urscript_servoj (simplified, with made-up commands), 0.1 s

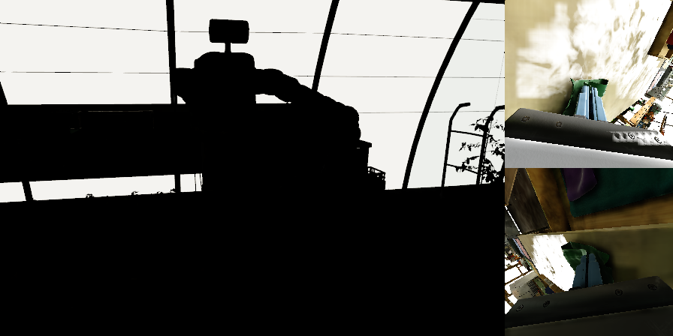R joints 84 -1 -116 77 82 -104 81, 732 97 836, 0 -67 -74, 1 74 -67, 2. L joints 71 29 -89 63 120 -55 -164, 959 89 837, 0 -67 -74, 0 -74 67, 4. Torso joints 753. Base. Camera 2051 -315 1282, -95 22 -23, 22 97 1
right: servoj([1.4605, -0.0225, -2.0330, 1.3416, 1.4308, -1.8197, 1.4204])
right: rq_move(251)
left: servoj([1.2362, 0.5050, -1.5584, 1.0925, 2.0964, -0.9631, -2.8563])
left: rq_move(246)
set_torso([0.753])
set_base([0.000, 0.000, 0.0000])

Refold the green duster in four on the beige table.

right: servoj([1.4588, -0.0231, -2.0345, 1.3398, 1.4297, -1.8201, 1.4201])
right: rq_move(220)
left: servoj([1.2330, 0.5025, -1.5560, 1.0889, 2.0973, -0.9626, -2.8596])
left: rq_move(221)
set_base([0.000, 0.000, -0.0002])
